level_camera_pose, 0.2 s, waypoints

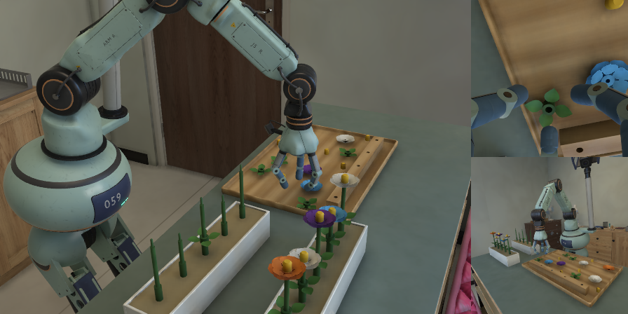R 131 633 1069, 0 100 0, 96 0 28, 46, tips 0 -31 146, 27 16 147, -26 15 146. Base. Camera 699, -2 46 89, 100 3 0
R533658517500600500596500528046t500500500i500500500m500500500 B500500500

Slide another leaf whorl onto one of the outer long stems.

Rm501500499
